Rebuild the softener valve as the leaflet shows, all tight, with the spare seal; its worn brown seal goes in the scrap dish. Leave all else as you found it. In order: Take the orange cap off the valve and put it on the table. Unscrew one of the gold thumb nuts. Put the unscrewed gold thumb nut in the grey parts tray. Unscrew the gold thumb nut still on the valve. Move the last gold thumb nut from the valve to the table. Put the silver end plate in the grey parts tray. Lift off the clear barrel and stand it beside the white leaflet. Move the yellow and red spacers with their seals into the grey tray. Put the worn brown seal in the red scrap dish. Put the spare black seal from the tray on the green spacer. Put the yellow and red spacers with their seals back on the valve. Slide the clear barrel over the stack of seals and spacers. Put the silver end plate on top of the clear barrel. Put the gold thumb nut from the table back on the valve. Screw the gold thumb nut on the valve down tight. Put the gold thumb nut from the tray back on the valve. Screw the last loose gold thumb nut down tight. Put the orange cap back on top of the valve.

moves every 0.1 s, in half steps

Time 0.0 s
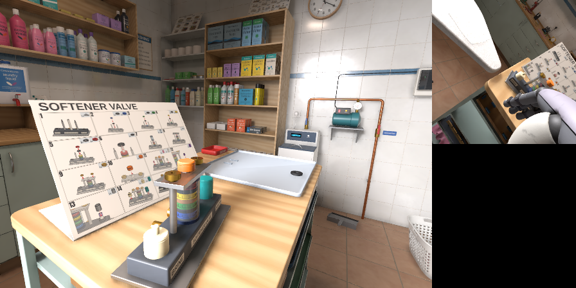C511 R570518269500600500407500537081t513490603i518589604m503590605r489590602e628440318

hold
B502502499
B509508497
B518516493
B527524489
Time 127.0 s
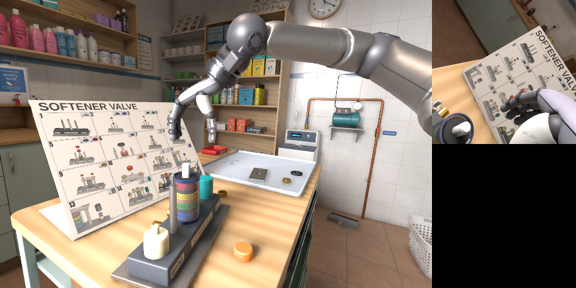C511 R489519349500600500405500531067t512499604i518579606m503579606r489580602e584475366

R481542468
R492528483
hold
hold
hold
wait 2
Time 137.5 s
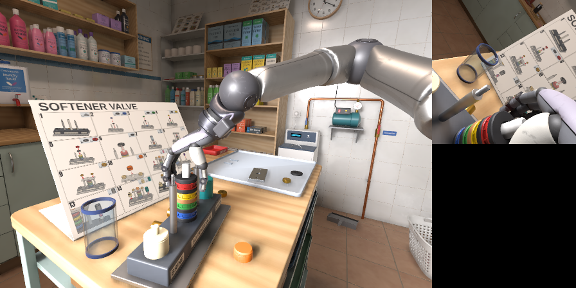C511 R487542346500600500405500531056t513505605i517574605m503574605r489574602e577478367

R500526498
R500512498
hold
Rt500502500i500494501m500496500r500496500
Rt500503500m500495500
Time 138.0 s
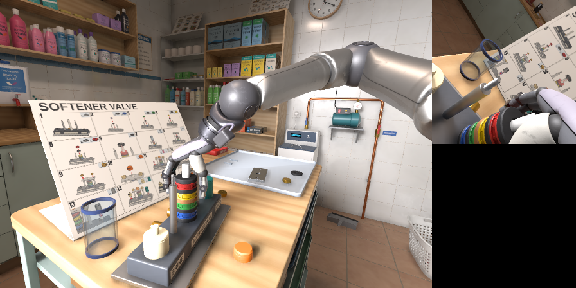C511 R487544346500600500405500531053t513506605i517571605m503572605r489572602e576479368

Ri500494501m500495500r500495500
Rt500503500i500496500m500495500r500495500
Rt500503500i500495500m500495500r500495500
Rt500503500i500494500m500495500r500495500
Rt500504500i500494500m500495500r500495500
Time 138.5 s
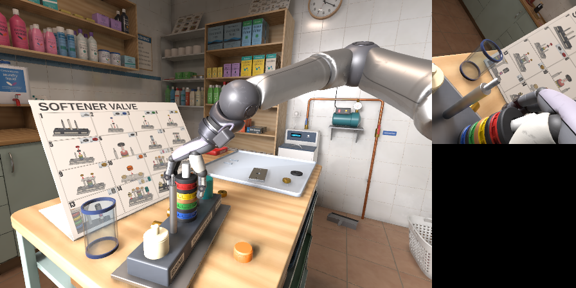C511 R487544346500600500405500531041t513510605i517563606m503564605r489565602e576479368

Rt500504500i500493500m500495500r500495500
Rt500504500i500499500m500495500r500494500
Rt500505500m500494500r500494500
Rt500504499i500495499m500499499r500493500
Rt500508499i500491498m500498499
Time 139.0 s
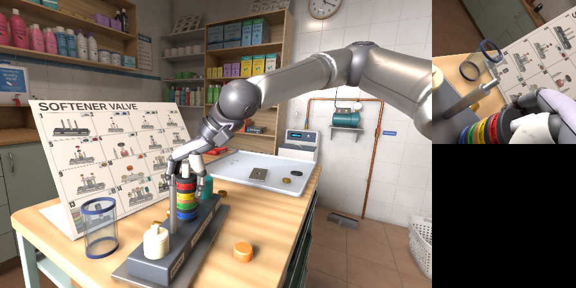C511 R487544346500600500405500531035t513513605i517561606m503561606r489556603e576479368

Rt500509498i500491498
hold
Rm501497499
hold
Rt500509499
Rm500497499
Rt501510499i500491498
R502492498t501512498m500496499
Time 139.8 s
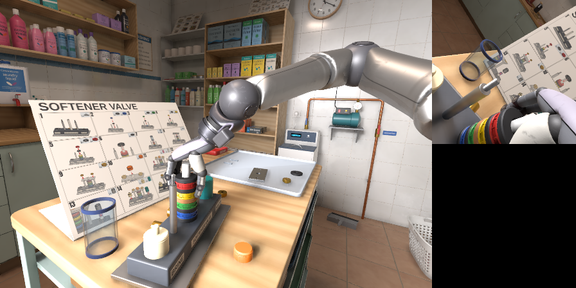C511 R487544346500600500405500531034t513514604i518560605m503561605r489554602e576479368

R502482498
R500462498
R500442498
R500426498
R500418498
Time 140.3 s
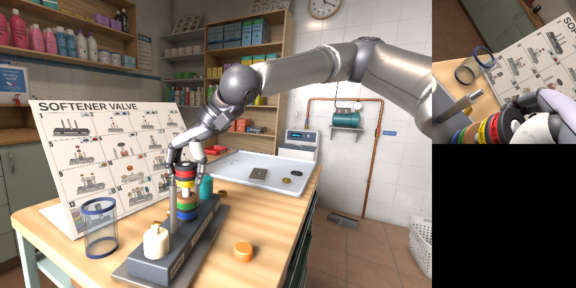C511 R487536346500600500405500531033t513514604i518560605m504561605r489554602e578477367

R502414502
R505414510e519486492
R510422527502502500500e526498498
R517434551502504500500
R522454572500506500500
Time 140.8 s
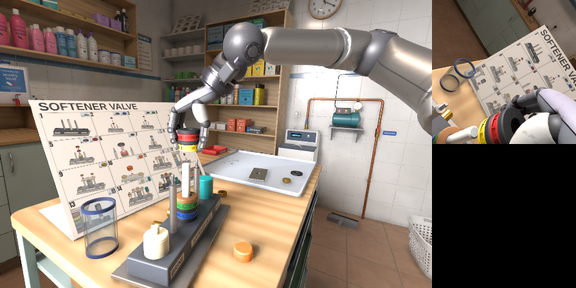C511 R488520350500600500405500531033t513514604i518560605m504561605r489554602e582474365

R526472590500508500500
R531488600500510500500
R531496606500510500500
R532500608502510500500
R532502608502508500500
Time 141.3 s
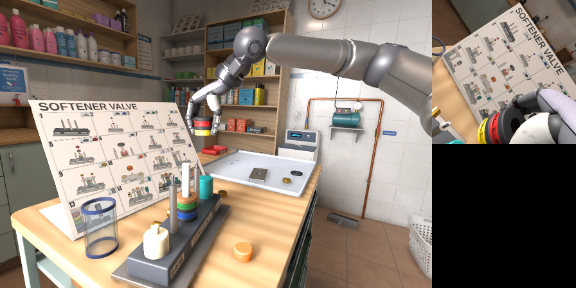C511 R494517371500600500407500537033t513514604i518560605m504561605r489554602e591480367

R534512607502508500500
R534528607500508500500
R534548607500510500500e519544510
R532564608500510500500
R534576607502510500500
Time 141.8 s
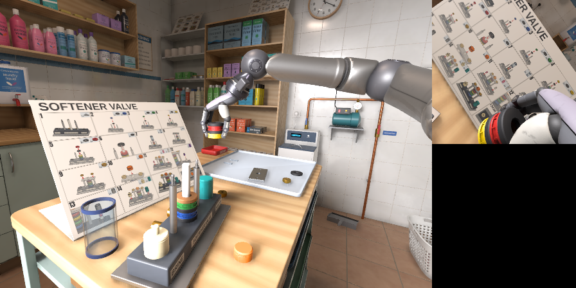C511 R501524393500600499410500543033t513514604i518560605m504561605r489554602e595488369

R534580607502510500500
R534582607502510500500
R534580607500510500500
R532580608502508500500
R532580608502508500500
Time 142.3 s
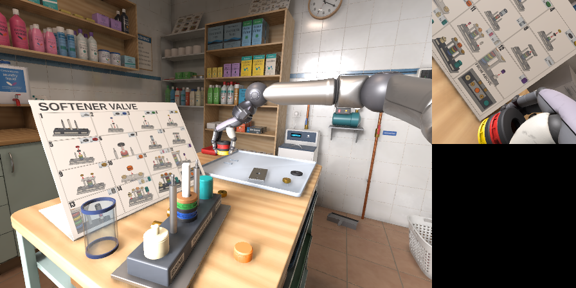C511 R508541416500600499413500549033t513514604i518560605m504561605r489554602e594493371

R531580602502508500500t502511499
R528580592502508500500
R523578574502508500500
R517574551
R509562529
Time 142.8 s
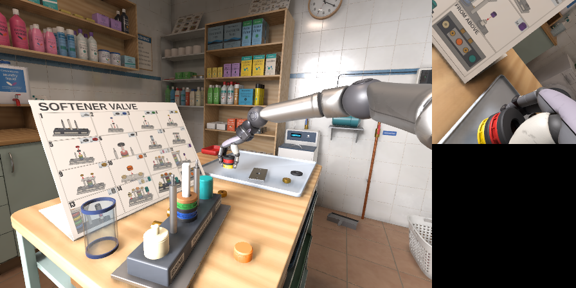C511 R513558434500600500415500553033t514514605i518560605m504560605r489554602e585497373

R505546514
R500528504t500506499i499495499m500498499
R500514498t499500500i500499500m500499500
Rt500498500i500502500m500502500r500502500
Rt500498500i500503500m500503500r500503500
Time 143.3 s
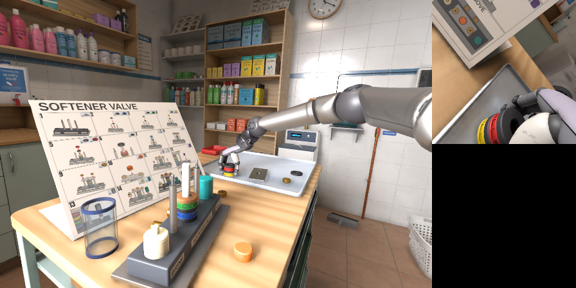C511 R514564436500600500415500553036t514512605i518561606m503561605r489554602e583500373

Rt501497500i500504500m500505500r500505500
Rt500493500i500509500m500509500r500511500
Rt499492500i500511500m500510500r500515500
Rt499495500m500508500r500513500
Rr500509500
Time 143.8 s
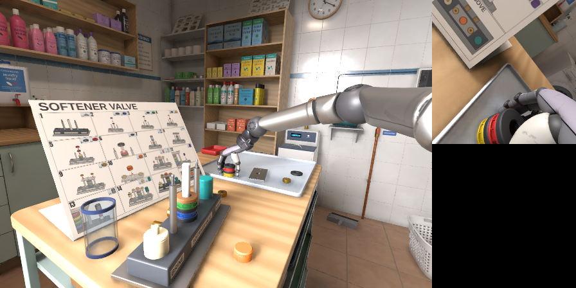C511 R514564436500600500416500554055t514505605i518572606m503572605r489570603e583500373

Rt499500500
hold
hold
R500484498
R500466498
R499438494
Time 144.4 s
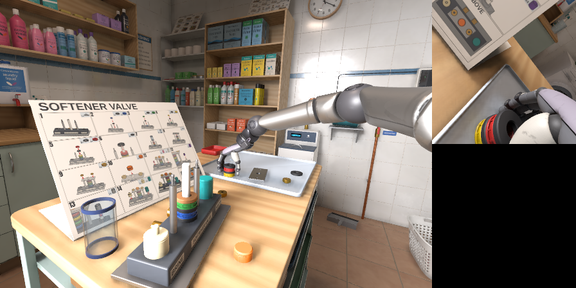C511 R514563436500600500416500554056t513504605i518574606m503573605r489574603e583499373

R499418486m500501500r500501500e522482498
R493404468500498500500e534476493
R485398447500496500500
R477396420500494500500
R469396394500492500500
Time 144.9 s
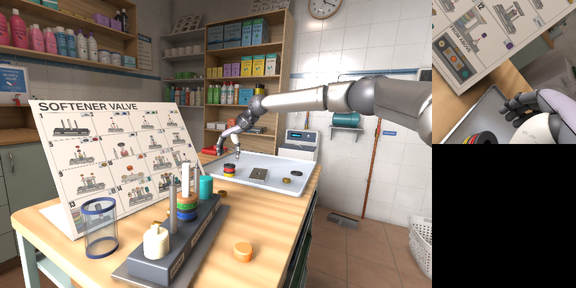C511 R512544429500600500415500552057t513505605i518574606m503574605r489574603e590494372

R465396377500490500500
R462396367500490500500
R462398363500488500500
R460402363500488498500
R460416363498488498500e493468493
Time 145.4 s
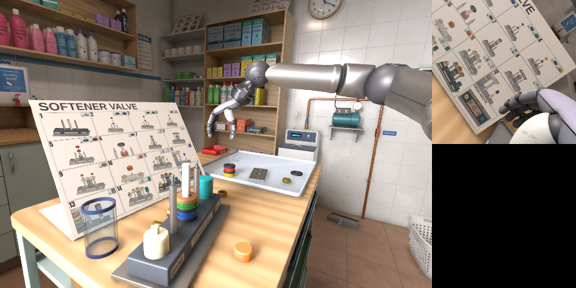C511 R504523403499600501411499546057t513505605i518574606m503574605r489574603e595488369

R460434363498488498500
R460460363498488500500
R460480363500488500500
R460492361500490500500
R460498363498490500500
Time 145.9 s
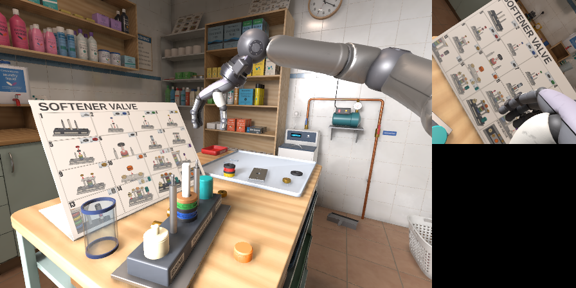C511 R496515375500600501408500538057t513505605i518574606m503574605r489574603e592481367

R460500365498490500500
R463506371498490500500e455462486
R468520386500490500500
R474538408500492500500
R482546437500494500500
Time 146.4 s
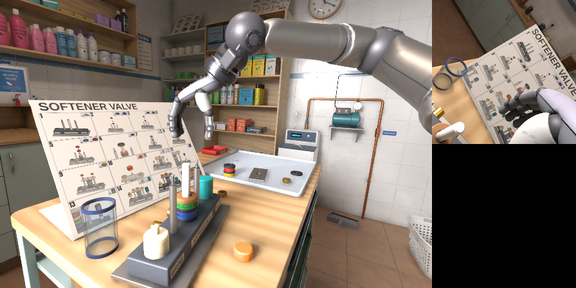C511 R488517351500600501405500532057t513505605i518574606m503574605r489574603e583473365

R489544463
R494528482
R497514492
hold
hold
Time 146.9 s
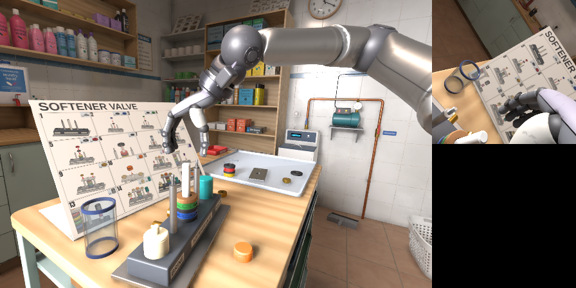C511 R487523346500600500405500531057t513505605i518574606m503574605r489574603e580472364

hold
R500510498
R500522498
R500544498
R500560498
R500572498e487524513
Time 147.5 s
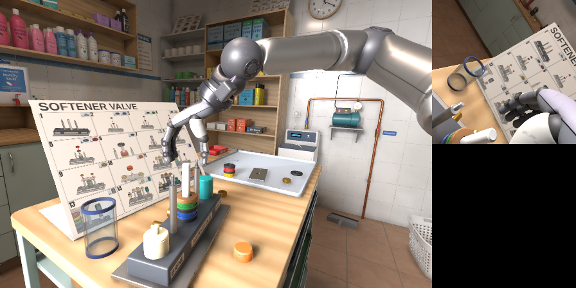C511 R487529346500600500405500531057t513505605i518574606m503574605r489574603e579473365

R500574498
R500572498
R500564498
R500552496
R500536496
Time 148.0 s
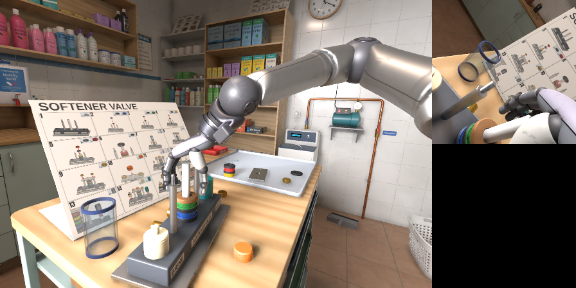C511 R487543346500600500405500531057t513505605i518574606m503574605r489574603e576478367

R500522498
hold
R500502498
Rt500503500i500497500m500496500r500497500
Rt500504500i500496500m500495500r500496500
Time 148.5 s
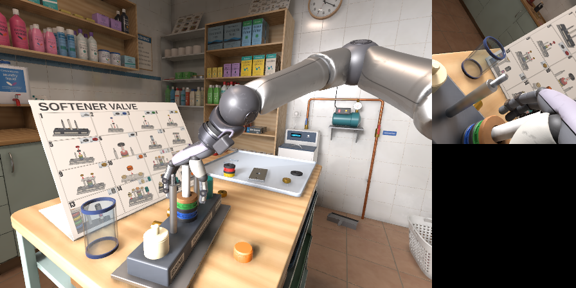C511 R487546346500600500405500531056t513505605i518573606m503574605r489574603e575478367

Rt500504500m500495500
Rt500504500i500496500m500495500r500496500
Rt500504500i500495500m500495500r500495500
Rt500504500m500495500
Rt500504500i500495500m500495500r500495500
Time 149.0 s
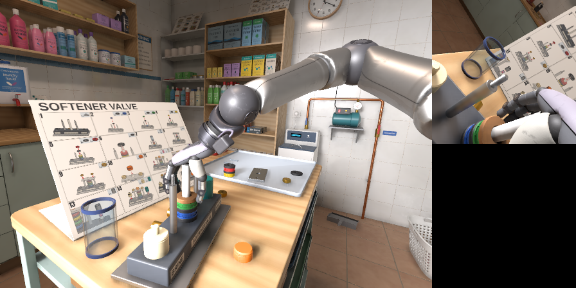C511 R487546346500600500405500531042t513511605i518566606m503566605r489567603e575478367

Rt500504500i500495500m500495500r500495500
Rt500499500i500494500m500499500r500494499
Rt500500499i500499500m500499500r500493499
Rt500505499i499498499m500498499
Rt500511499i499496499m500497499r500497500
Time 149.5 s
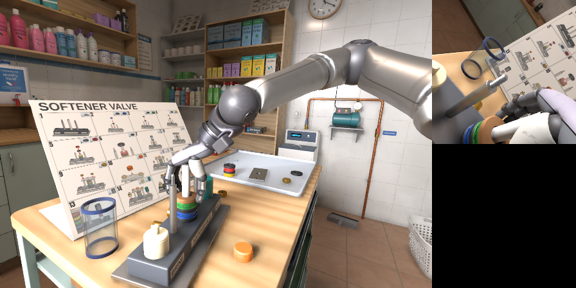C511 R487546346500600500405500531039t513511604i518563606m503563606r489559602e575478367

hold
Ri500495499m500496499r500499500
Ri500494499
hold
hold
R500488498
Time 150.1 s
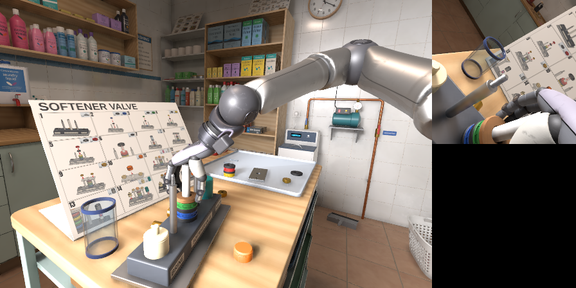C511 R487546346500600500405500531037t513513605i518563605m503563605r489557602e575478367

R500472498
R500446498
R500426498
R500410498
R502404500e523480490
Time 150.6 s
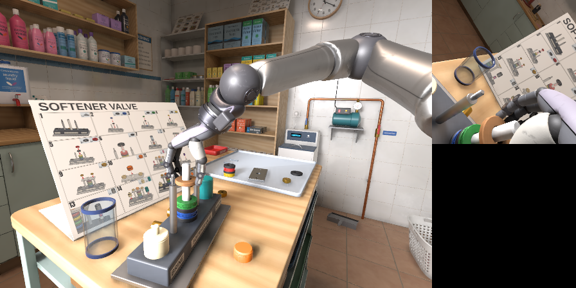C511 R487536346500600500405500531037t513513605i518563605m503563605r489557602e577475366

R503402506e523486492
R506406518
R508422541
R512442565500498500500
R516472593
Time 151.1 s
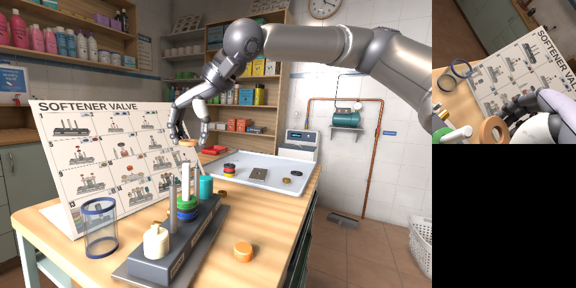C511 R488518352500600500405500531037t513513605i518563605m503563605r489557602e583473365

R522498613500498500500
R525532624500498500500
R525558626
R522578618
R519584607
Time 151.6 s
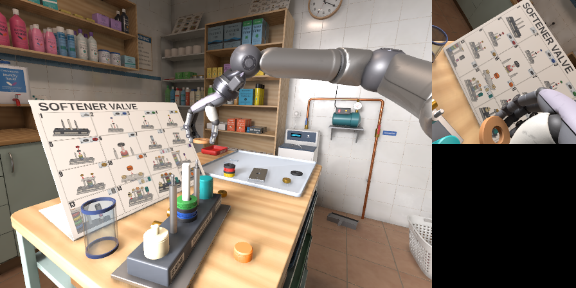C511 R493524376500600499404500529037t513513605i518563605m503563605r489557602e590483368

R515574581
R511556557502498500500e505532510
R507532532
hold
hold
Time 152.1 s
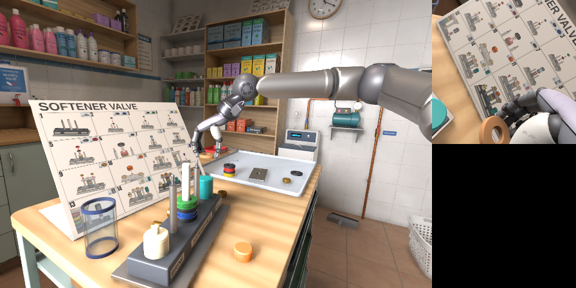C511 R495536389500600500404500528037t513513605i518563605m503563605r489557602e591489370

hold
hold
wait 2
B499498501
B497493502
B496488503
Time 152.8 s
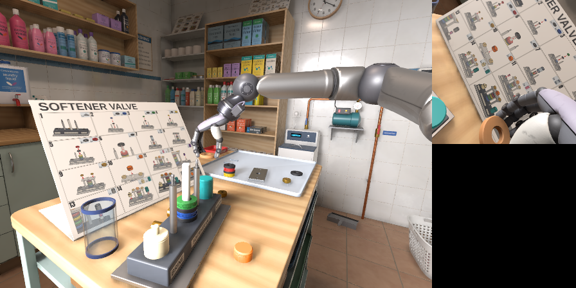C511 R496536389500600500404500528037t513513605i518563605m503563605r489557602e592489371

B494483504
B492478506
B490473507
B489468508
B487464509
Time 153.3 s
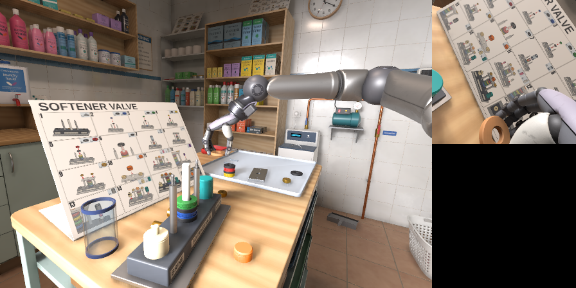C511 R504536397500600500403500526037t513513605i518563605m503563605r489557602e599489379

B485459511
B484455512
B483451513
B481448514
B480444515
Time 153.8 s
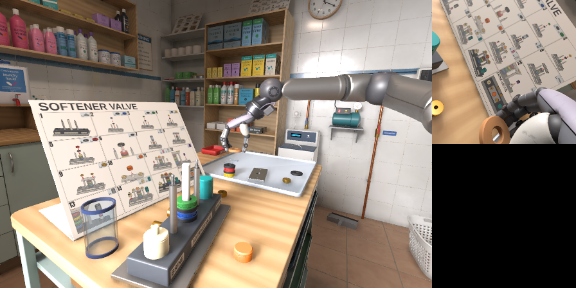C511 R517536410500600500402500521037t513513605i518563605m503563605r489557602e613489397

B479441515
B478438516
B477435517
B476432518
B476431518
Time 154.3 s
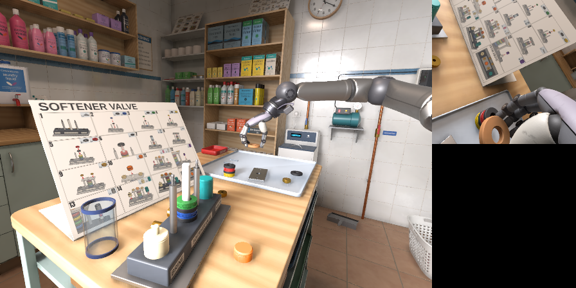C511 R535536429500600500401500515037t513513605i518563605m503563605r489557602e631489421

B475429518
B475428519
B474427519
B474426519
B474425519
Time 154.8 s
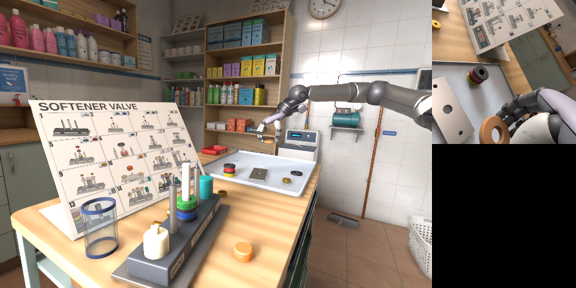C511 R554536452500600500400500509037t513513605i518563605m503563605r489557602e650489450

B474426520
B474427519
B475427519
B475428519
B475430519
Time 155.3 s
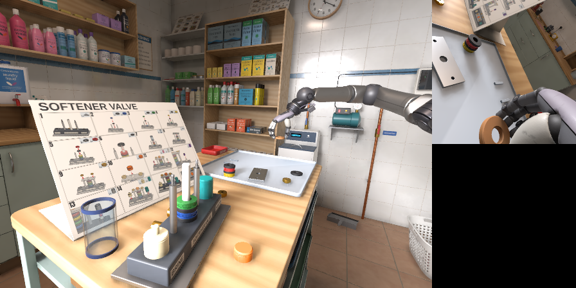C511 R571536477500600500400500502037t513513605i518563605m503563605r489557602e667489482

B476432518
B477434517
B478436516
R500500498 B478439516
B479442515
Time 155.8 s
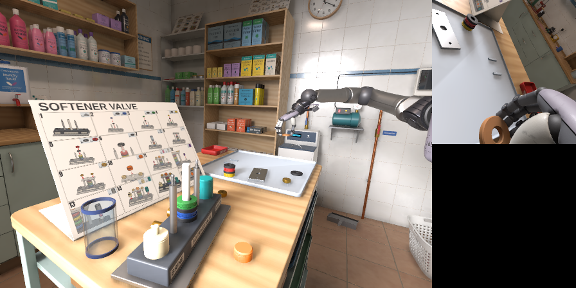C511 R585536499500600500400500496037t513513605i518563605m503563605r489557602e681489510

B481446514
B482449513
B484453513
B485457512
B486462510
